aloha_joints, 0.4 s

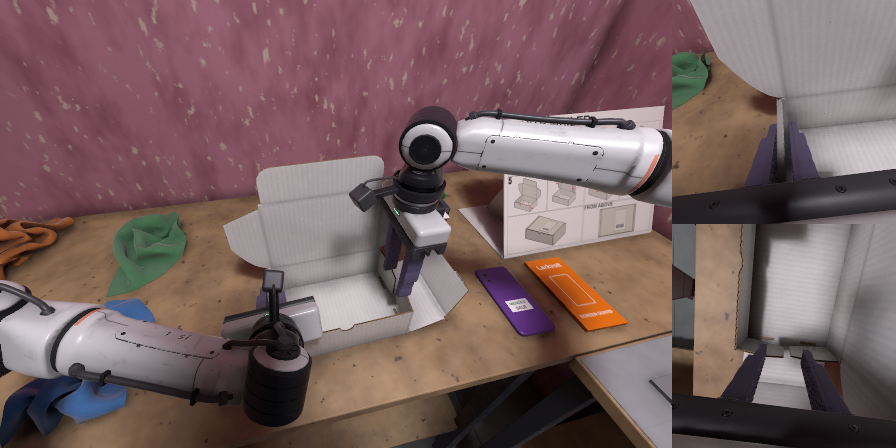R joints 95 37 -94 100 94 -88 -35, 463 -153 77, 1 0 -100, 99 13 1, 50. L joints 71 20 -104 120 12 -107 110, 485 79 30, 83 16 -54, 18 -98 -1, 15. Torso joints 295. Base. Head -6 40. Camera 152 -8 473, 76 -8 -64, -11 -99 0
[1.240, 0.348, -1.811, 2.103, 0.208, -1.860, 1.921, 0.11, 1.661, 0.646, -1.641, 1.746, 1.639, -1.537, -0.603, 0.39, 0.295, 0.000, 0.000, 0.000, -0.108, 0.704]

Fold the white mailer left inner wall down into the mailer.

[1.208, 0.313, -1.867, 2.030, 0.136, -1.872, 1.949, 0.23, 1.646, 0.646, -1.651, 1.739, 1.635, -1.526, -0.610, 0.39, 0.293, 0.000, 0.000, 0.000, -0.110, 0.704]
